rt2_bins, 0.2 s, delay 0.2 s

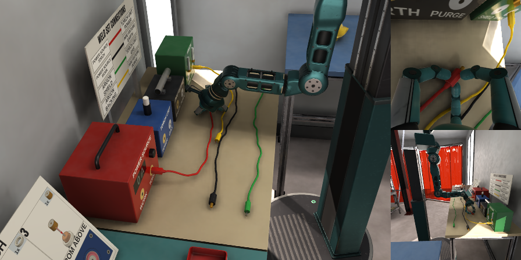R 406 -208 11, 2 -67 -74, -86 -39 33, 22, tips 0 -20 136, 16 9 137, -17 10 136. Base. Camera 543 1099 943, -5 -78 -62, -99 10 -5

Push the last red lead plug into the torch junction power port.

0 128 128 128 128 128 128 248 128 130 127 126 126 127 131 126 126 128 128 128
